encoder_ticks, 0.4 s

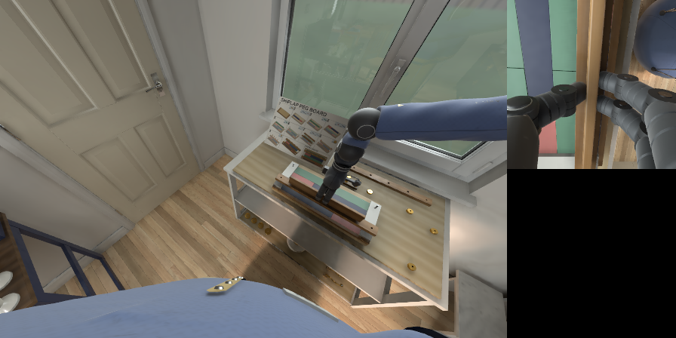R joints 102 42 -117 125 -69 -1 15, 584 -199 869, -5 1 -100, -91 41 5, 6, tips 0 -15 176, 15 14 178, -15 14 177. Torso joints 702. Base. Camera 132 11 1513, 63 15 -76, 23 -97 -1
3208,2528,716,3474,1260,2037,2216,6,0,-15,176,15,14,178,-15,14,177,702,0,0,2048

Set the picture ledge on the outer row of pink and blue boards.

3202,2525,705,3468,1271,2026,2211,0,0,4,166,15,-2,171,-15,-2,170,702,0,0,2048
